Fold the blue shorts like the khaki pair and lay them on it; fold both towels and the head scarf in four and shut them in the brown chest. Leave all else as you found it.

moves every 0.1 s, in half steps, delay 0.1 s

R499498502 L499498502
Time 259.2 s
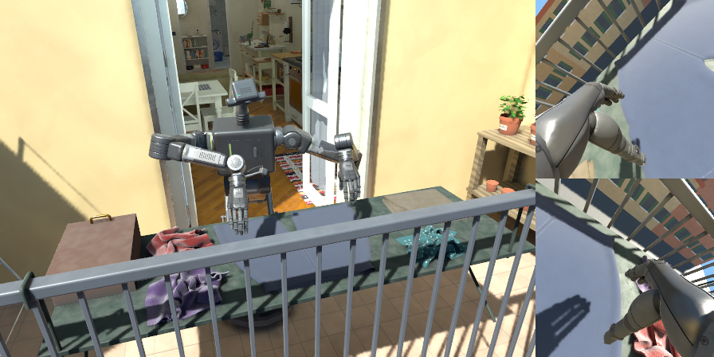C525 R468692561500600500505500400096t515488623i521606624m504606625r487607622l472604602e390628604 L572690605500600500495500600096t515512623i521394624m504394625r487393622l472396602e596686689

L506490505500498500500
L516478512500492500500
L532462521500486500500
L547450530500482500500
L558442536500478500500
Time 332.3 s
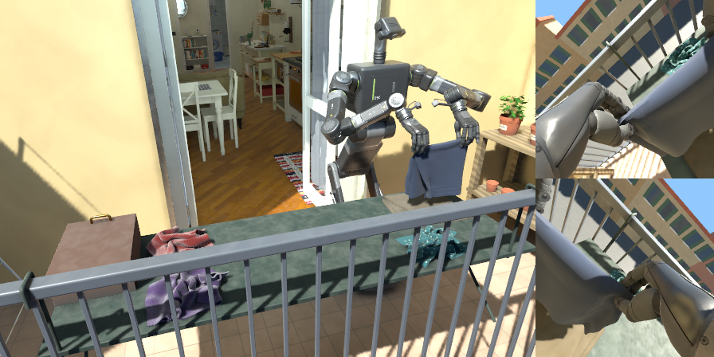C525 R652652624506599488545486412002t521543622i526562627m505558627r488551622l472552609e571643673 L704652638502599487488514598003t517465624i522446626m505447626r487451623l472412610e758626720

R488498456493502496500 L491498451494502499500
R487498445491502496500 L491498437491502500500
R489500437491504496500 L492498431489502499500
R490498435488504496500 L495498430487502498500
R495500435488502496500 L496498431487504498500
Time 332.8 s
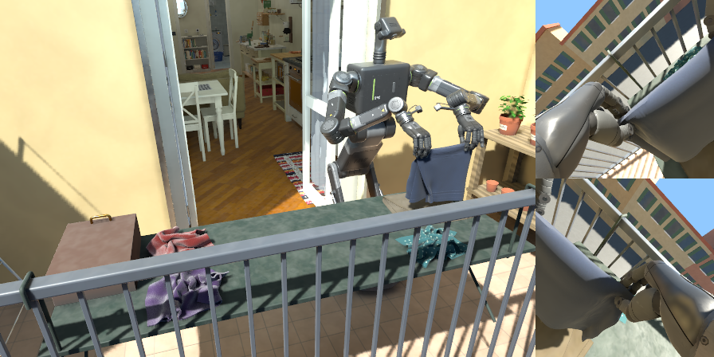C525 R650652610509598481542479412002t521543622i526562627m505558627r488551622l472552609e571642673 L702652622502598480490520597003t517465624i522446626m505447626r487451623l472412610e751627713

R496500436489502495500 L498500432487504500500
R499500435487502494500 L501500431485502499500e472498475
R502502434487504494500 L503504430485502499500
R503508435488502496500 L507510432487502498500
R507516436488502496500 L510518436489502499500
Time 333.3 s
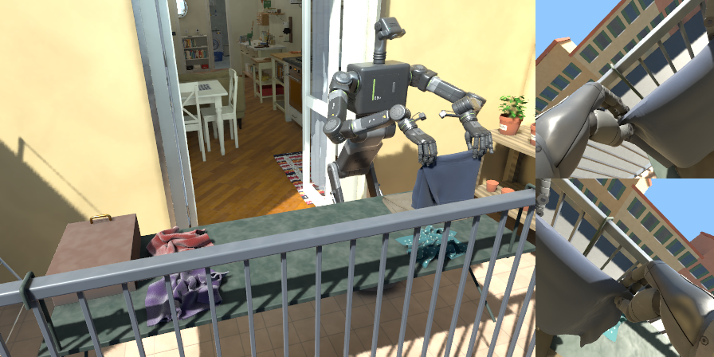C525 R650653593512595473539470413002t521543622i526562627m505558627r488551622l472552609e574641671 L703654604502595470493530595003t517464624i522446626m505447626r487451623l472412610e744627707

R511530443491500496500 L514528440489500499500
R514542453491500496500 L515540452489500499500
R509550478491500496500 L509550478489500499500
R502554505488500496500 L502554505489500499500
R491546536489500495500e471540532 L493546537489500499500
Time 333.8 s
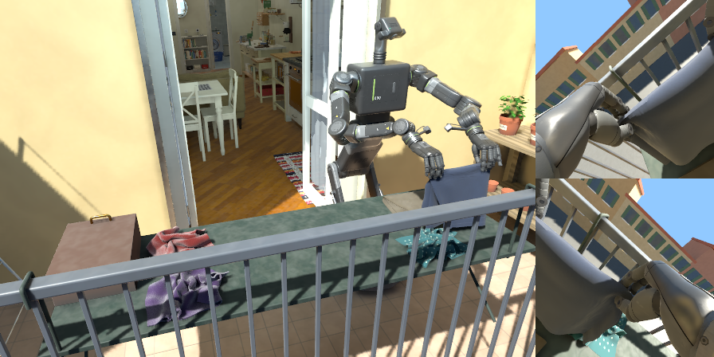C525 R653664583515593466538462416002t521543622i526562627m505558627r488551622l472552609e578645673 L705664594503593463494538592003t517464624i522446626m505447626r487451623l472412610e739633706

R487534558491500496500e459540538 L487534558489500499500
R483526570491500496500e454540542 L483526570491500500500e530538546
R483522570493500496500 L484522568491500500500e527534545
R485514557495500497500 L487514558e522526538
R489506544496500498500 L491508545496500500500e515520528
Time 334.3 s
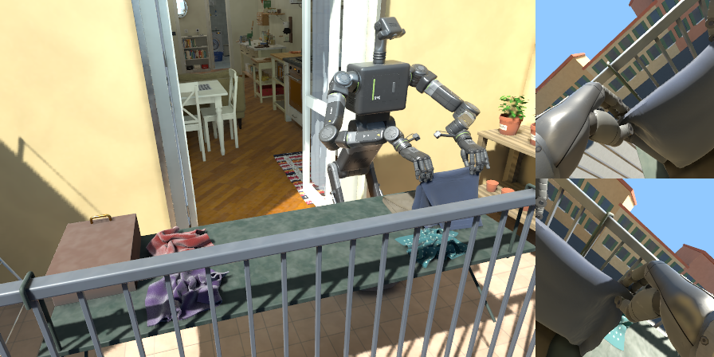C525 R649671597518590460537456418002t521543622i526562627m505558627r488551622l472552609e568654683 L701671609503589456494545589003t517464624i522445626m505447626r487451623l472412610e745642716

R495500524 L495500524
hold
R499498502 L499496502
hold
hold
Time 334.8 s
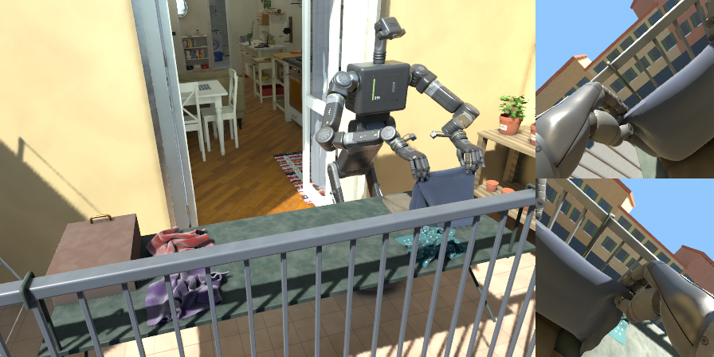C525 R648672600519589459537455419002t521543622i526562627m505558627r488551622l472552609e566656684 L701672611503589455494545589003t517464624i522445626m505447626r487451623l472412610e746643718

hold
hold
L500496504
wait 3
L501498503
R498500508498500499500 L500500509
R496504518 L497504519497500501500
R490512533496502500500 L492512534
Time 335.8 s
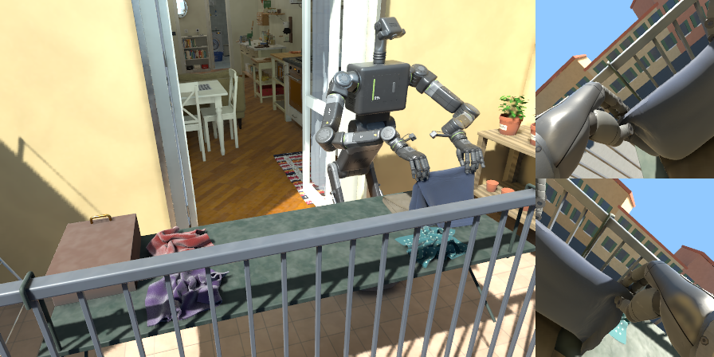C525 R648672602519589459537454419002t521543622i526562627m505558627r488551622l472552609e566656685 L700672613503589454494546589003t517464624i522445626m505447626r487451623l472412610e747644719

R487518545494502499500 L488520546496498500500
R487526554495500497500 L487524554494498499500
R486530555495500497500 L486530555494500499500
R485532553493500496500 L488532552494500499500e508526538
R488536552493500496500 L488536550494500499500e505524538
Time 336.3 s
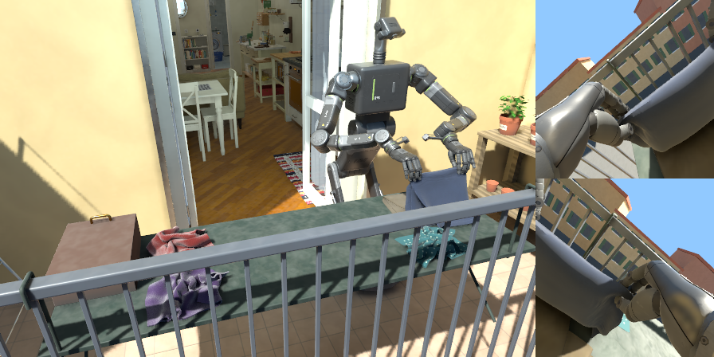C525 R645679613520587454535450421002t521543622i526562627m505558627r488551622l472552609e560663696 L697679625504587450493550586003t517464624i522445626m505447626r487451623l472412610e748651728

R488536550493500496500 L488536550494500499500e502528541
R488538547493500496500r500499500 L488540550493500501500e499530542
R488542547493500496500 L489542548493500501500
R488542546492500498500 L488542546492500498500
R490544547492500498500 L489544544492500498500
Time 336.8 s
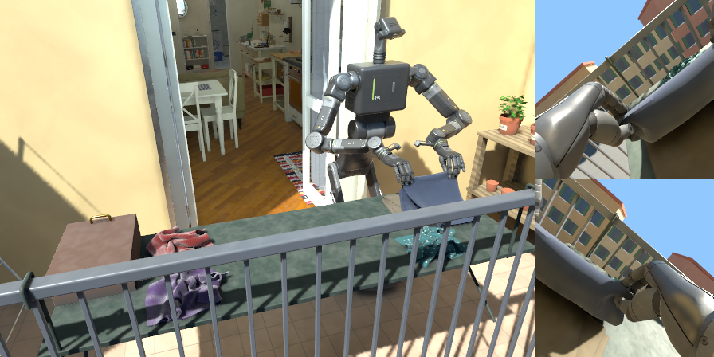C525 R642689625523583449534444424002t521543622i526562627m505558627r488551622l472552609e556669710 L694689636504584445493555583003t517464624i522445626m505447626r487451623l472412610e748659738

R489546544493500496500 L488546546491500500500
R488546543493500496500e497520564 L489546544491500500500
R488548541491500496500e502520568 L490546542491500500500
R491546540489500495500 L491546540489500499500
R491548540491500496500 L490548542489500499500
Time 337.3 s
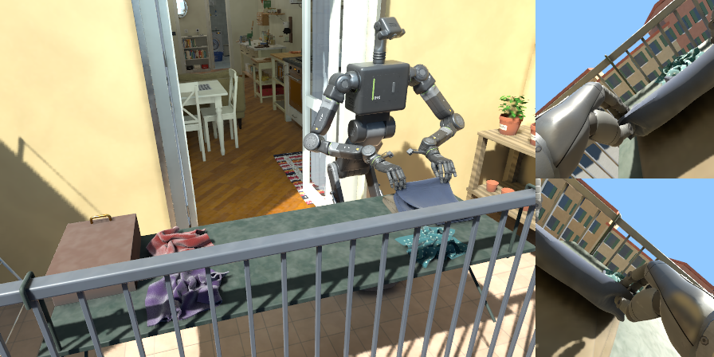C525 R639701635525578443532438428002t521543622i526562627m505558627r488551622l472552609e556675727 L692701646505579439494561579003t517464624i522445626m505447626r487451623l472412610e745666749

R490546542489500495500 L490548542489500499500e486520538
R490544542486500493500 L489546544487500500500e485518535
R490538538483502494500e575524618 L491540540485500499500
R491528531487502496500e582516601 L492532534487500498500
R495522524494500499500e564508570 L496520521492500498500
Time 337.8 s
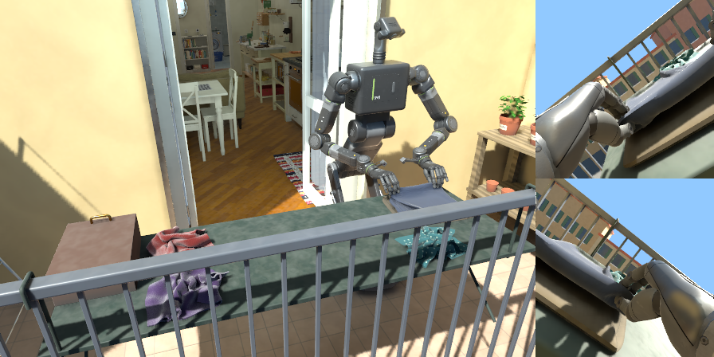C525 R637711644529571435528429435002t521543622i526562627m505558627r488551622l472552609e570680752 L689711656505572430494570571003t517464623i522445626m505447626r488451623l472412610e741670758

R496514512e536502536
Re513500511 L499504502
hold
hold
hold
hold
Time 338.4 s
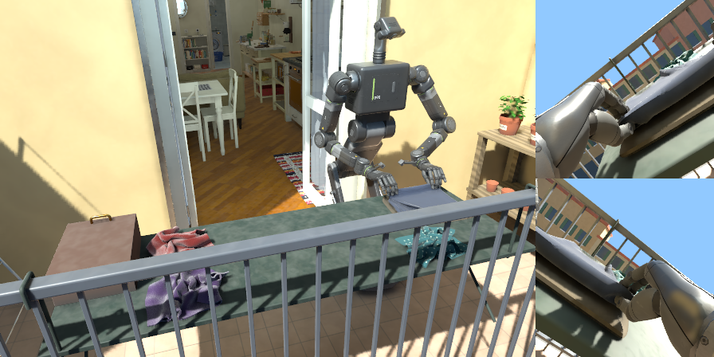C525 R637713646529570435529429436002t521543622i526562627m505558627r488551622l472552609e575681756 L689713657506571429495571570003t517464623i522445627m505447626r488451623l472412610e741671759

R499498497 L499500497
R500498496 L500502496
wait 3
R498498499t498523488i494478491m500489494r500501500l500501500 L498498499t502470486i497520491m500509495r500501499
R497496501t496508496i495488495m500497497r499508500l499507501e492500498 L497496501t500485494i498508496m499500498r499493501l500503501
R499494502t495489501i497501498m500507498r500512500l500512500e486498497 L499496502t498504500i498492499m499489500r499487500l502514500
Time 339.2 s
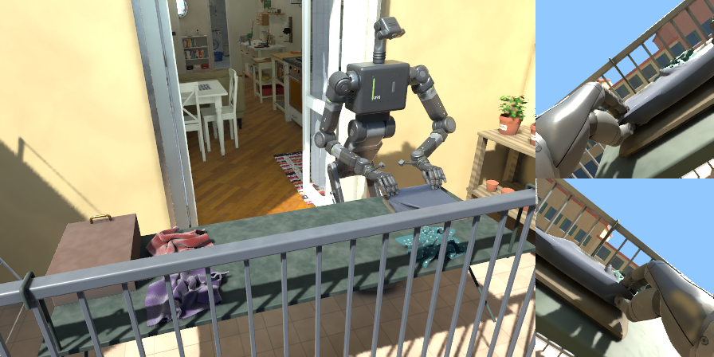C525 R637712645529570435529429436002t520544622i524562627m504558626r488551622l472553609e574681756 L689713657506571429495571570003t518464624i524446626m505447626r487451623l472412610e741671758

R499494502t495481503i498507499m500511499r500515500l500513500e483498494 L499496502t497512501i498486500m499488499r499484500l502516500
R499496502t496480502i498509499m500511499r501509499l501513499e483498494 L499494502t497514501i499486498m500486499r500488499
R499496502500498500500t497485502r500509500e479498492 L499494502t498513501i499489499r500494499l500503499
R499496502t499495500i500502500m500502500r500505500l500506500e480496490 L499494502t499504500i499496499m500495500r501496499
R499494502t500501500e479496489 Lr501496499
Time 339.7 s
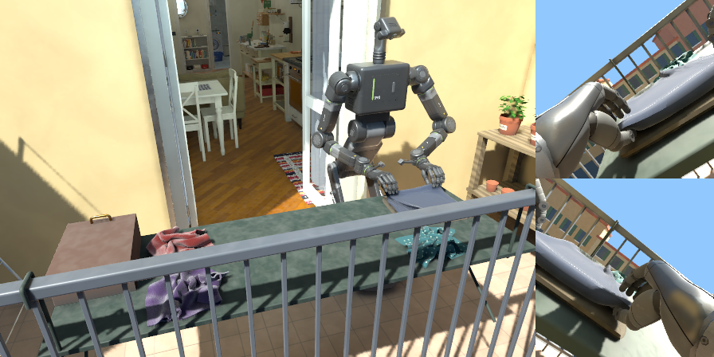C525 R636711646529570435529429436033t515522624i521570625m504570625r488568622l473570609e570680754 L689712658506571429495571570033t515478624i521429625m504430625r487434622l473428610e741671759

R499496502502500501500e486496493 L499494502t500498500i500502501
R499496502e491498496
Re496498498
hold
L500498500
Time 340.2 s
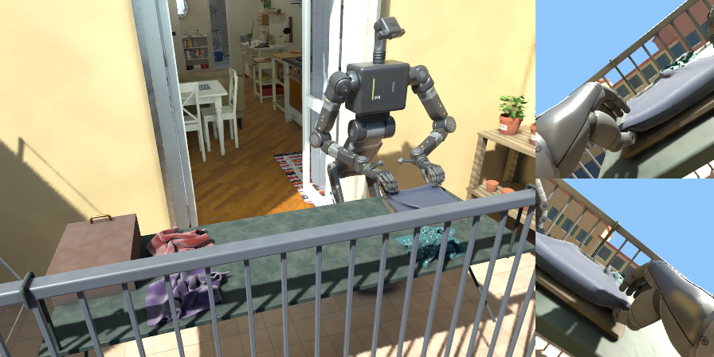C525 R636711647529571436530429436031t515524624i521570625m504570625r488570622l472572609e567679753 L689711658506571429495571570031t515477624i521431626m504430625r488430621l473427610e741670759

hold
hold
L501500498
hold
L502500496
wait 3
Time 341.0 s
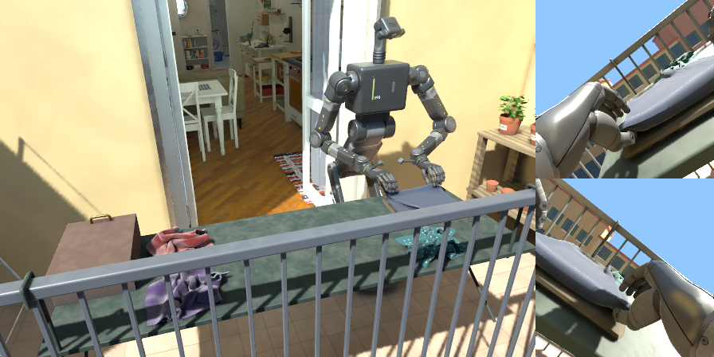C525 R636711647529571436530429436031t515524624i521570625m504570625r488570622l472572609e567679753 L689711658506571429495571570031t515477624i521431626m504430625r488430621l473427610e741670759

R498498513 L496498512502500501500
R496498527503500499500 L491498527504500502500
R490494547506500501500 L488494546506500501500
R488486552508500502500e444478514 L487488554510500503500
R486474538514500507500e416472472 L490478542517500502500
